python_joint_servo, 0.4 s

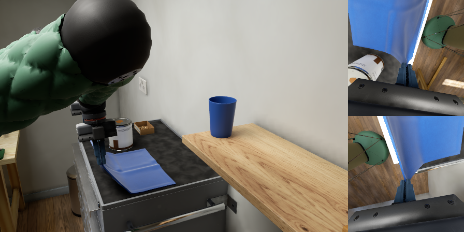R joints 125 36 -118 136 -76 75 1, 506 -96 1103, 3 -14 -99, 100 -1 3, 2. L joints 120 53 -115 139 -79 79 -10, 509 190 1101, 0 4 -100, -100 0 0, 3. Torso joints 704. Camera 387 -941 1529, 37 87 -33, 92 -40 -1
right.servo_j([2.174, 0.622, -2.052, 2.375, -1.322, 1.310, 0.025])
right.gripper.move(0.002)
left.servo_j([2.100, 0.930, -2.003, 2.423, -1.377, 1.384, -0.170])
left.gripper.move(0.003)
torso.move(0.704)

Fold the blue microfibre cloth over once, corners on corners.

right.servo_j([2.180, 0.551, -2.082, 2.251, -1.317, 1.393, -0.046])
right.gripper.move(0.000)
left.servo_j([2.090, 0.877, -2.008, 2.300, -1.365, 1.415, -0.244])
left.gripper.move(0.000)
